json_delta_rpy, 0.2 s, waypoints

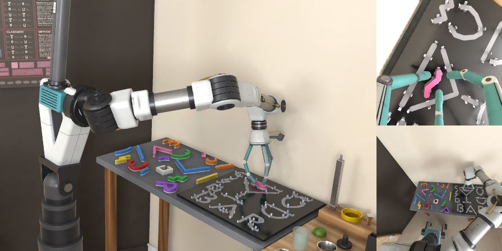R 633 -435 50, -6 -21 -98, -100 2 6, 36, tips 0 -26 200, 21 11 199, -21 12 199. Base. Camera -766 -1399 833, 67 66 -32, 71 -70 5

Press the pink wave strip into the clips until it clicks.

{"arm": {"position": {"x": 6.5, "y": 3.7, "z": 1.6}, "rotation": {"roll": 4.4, "pitch": -5.0, "yaw": -2.2}, "thumb": {"thumb_x": 0.0, "thumb_y": 0.4, "thumb_z": 0.0}, "index": {"index_x": -0.8, "index_y": -0.4, "index_z": -0.1}, "middle": {"middle_x": -0.2, "middle_y": -0.1, "middle_z": -0.2}}, "base": {"forward": 0.0, "left": -0.4, "turn_left": 0.0}}
